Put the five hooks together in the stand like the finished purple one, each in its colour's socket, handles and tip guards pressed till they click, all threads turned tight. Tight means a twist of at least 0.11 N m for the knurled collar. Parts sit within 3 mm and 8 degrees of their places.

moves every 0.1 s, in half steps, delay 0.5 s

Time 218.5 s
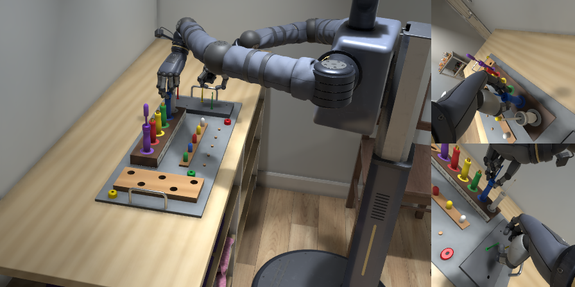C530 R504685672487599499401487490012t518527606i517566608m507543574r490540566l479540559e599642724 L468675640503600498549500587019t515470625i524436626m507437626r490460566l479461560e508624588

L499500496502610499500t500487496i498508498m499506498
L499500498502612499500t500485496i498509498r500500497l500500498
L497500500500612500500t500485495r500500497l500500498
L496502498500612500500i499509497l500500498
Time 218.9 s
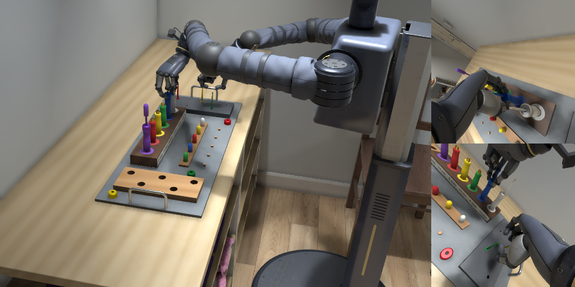C530 R504685672487599498401487490012t518527606i517566608m507543574r490540566l479540559e599641724 L468675639502600497585500553017t516469624i524437626m507437625r491460563l479461557e501620574

Re500498500 L496502498502606499500r499499497l500499498e496508422
L496500501502592499500
L496500501502582499500
L496500501502578499500r500499499l500499499
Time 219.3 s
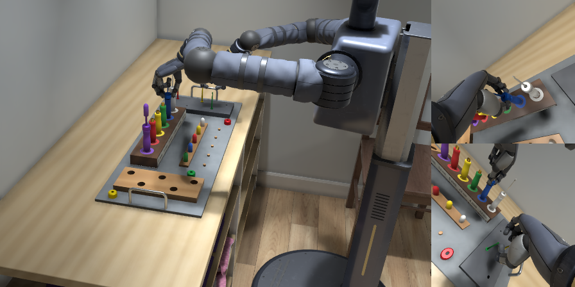C530 R504685672487599498401487490012t518527606i517566608m507543574r490540566l479540559e599642724 L468675639499600496596500471016t516469624i524438626m506437625r491460560l479461554e496618552

L494500502502578499500
L494500502502578499500
L497500502502578499500t500485495r500498499l500499499
L498500504502582499500e505548548
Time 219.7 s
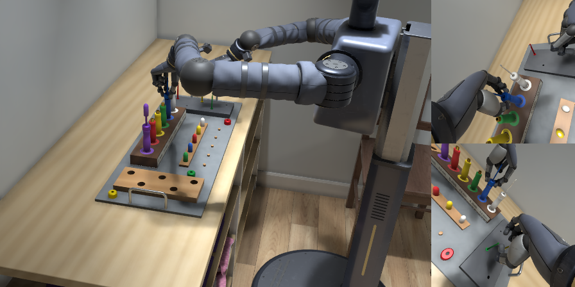C530 R504685672487599499401487490012t518527606i517566608m507543574r490540566l479540559e599641724 L468675639497600497553499415016t516469624i524438626m506438625r490460557l479460552e495620540

L498500504500586500500e508546573
L501500502500594500500
L504500499500594497500
L504500499500562497500
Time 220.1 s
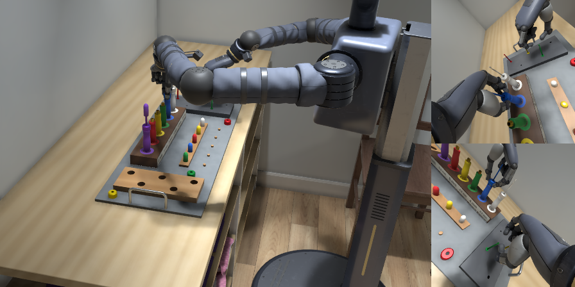C530 R504685672487599499401487490012t518527606i517566608m507543574r490540566l479540559e599641724 L467675639496600499497499400016t516468624i525438626m506438625r490458556l478458551e495626542

L504500499499524498500
hold
L502500499
L500500500500500500500t500488497i498508498m501505498
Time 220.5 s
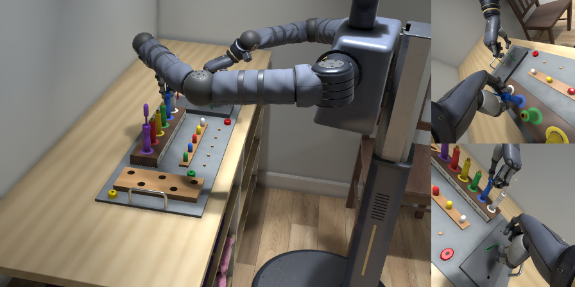C530 R504685672487599499401487490012t518527606i517566608m507543574r490540566l479540559e599641724 L467675639497600503434500425016t515468624i525438626m506437625r490457556l478458551e498631560

Lt500491497i498507498m501504498
L502500499500496500500t500495499i499504499m500502499
L502498499500488500500t500499500i500501500m499500500
L503498498500466500500t500501500i500499500m499499500
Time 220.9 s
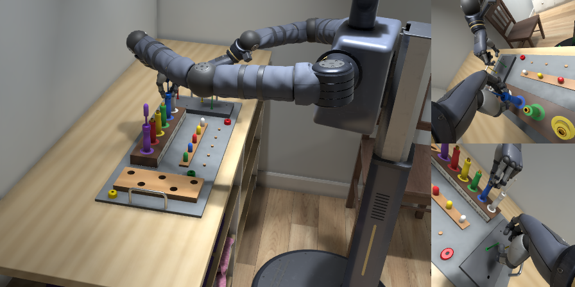C530 R504685672487599499401487490012t518527606i517566608m507543574r490540566l479540559e599641724 L468675639498600503427500432016t515468624i525438626m506437625r490457556l478458551e499631565

L503498498498434501500t501501500i500497500m500497500
L503498498500412500500t501502500i500496500m500497500e489508402
L504500499502410499500
L504500502500414500500
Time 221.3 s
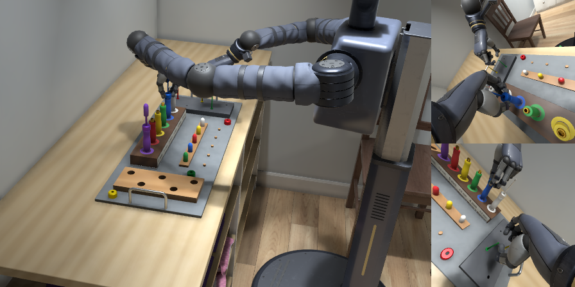C530 R504685672487599499401487490012t518527606i517566608m507543574r490540566l479540559e599641724 L468675639498600503429500429018t514470624i524437626m506437625r490457556l478458551e498631563

L503500505500418500500
L502500503502420499500
L502500503502420499500i500499500r500501502l500501501
L500500503500416500500t500501500r500501504l500502504
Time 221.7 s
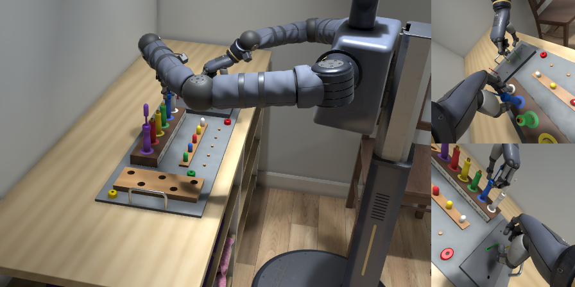C530 R504685672487599499401487490012t518527606i517566608m507543574r490540566l479540559e599641724 L468675639496600500480499402023t515472624i524434626m505433625r490457556l478458551e496633545

L499498506500410500500m501500500l501503504
L498500504500404500500i499500500r500501506l501501505
L498500504500396500500
L498500504498388501500r500501504l500500503
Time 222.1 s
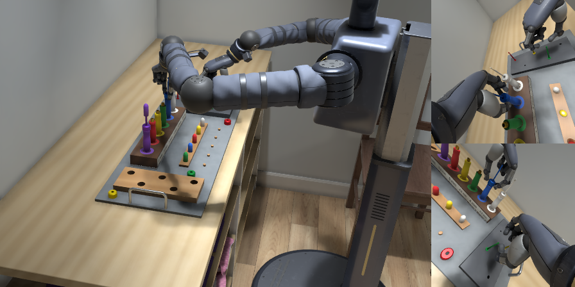C530 R504685672487599499401487490012t518527606i517566608m507543574r490540566l479540559e599641724 L469675639497600498540500408024t515472624i525433626m505433625r490458556l478458551e496629539

L495500503497386500500e516498602
L494500502499386498500r500500502l500500502
L497500500497386500500e533496607
L502502499497388500500e538470608
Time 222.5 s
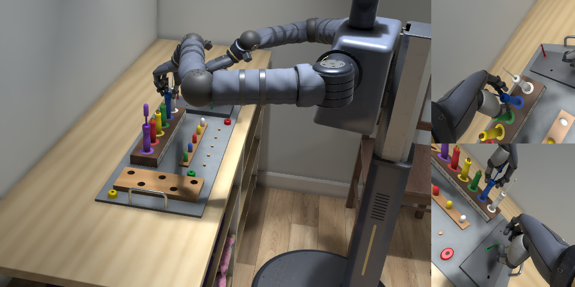C530 R504685672487599499401487490012t518527606i517566608m507543574r490540566l479540559e599641724 L468675640499600497594500467025t515473624i524432626m506433625r490459563l479460557e496628549

L500498497497392500500e545464601
L501496494500402500500l501501501
L504498495500440500500
L503500498
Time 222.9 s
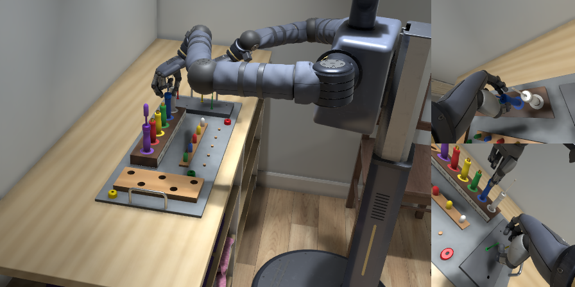C530 R504685672487599499401487490012t518527606i517566608m507543574r490540566l479540559e599641724 L467675640502600498592500540025t515473624i524432626m506433625r490459565l478460559e500628571

hold
L500500497500500500500
L500500500
hold
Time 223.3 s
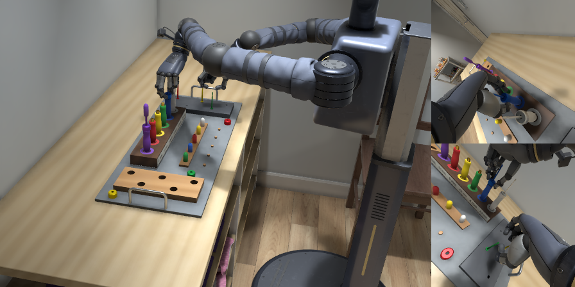C530 R504685672487599498401487490012t518527606i517566608m507543574r490540566l479540559e599641724 L468675640503600499547500588025t515473624i524432626m506433625r490459566l479461560e509624589

hold
L499500498500504500500t500495500i500506500m500504500
L500500497500506500500i500507500m500505500
L502500499500512500500t500495500m500505500
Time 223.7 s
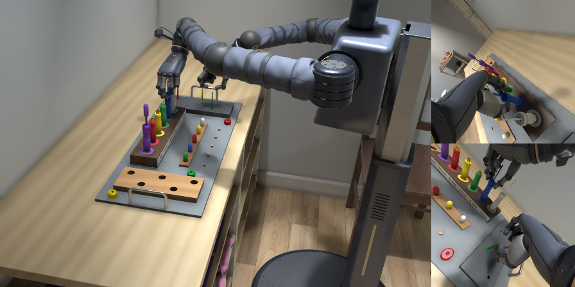C530 R504685672487599499401487490012t518527606i517566608m507543574r490540566l479540559e599641724 L468675640503600499546500589025t515473624i524432626m506433625r490459566l479461560e509625589

L503502498500524500500t501497499i500503499m500501499e483492473
L502500499500556500500t501491497i499505498m500503498r500500498l500499498e468476449
Re500500500 L502500496500586500500t501485495i499508497m500505498r500500497l500500497e458466422
L501500494500600497500t501484495i498509497m500505498
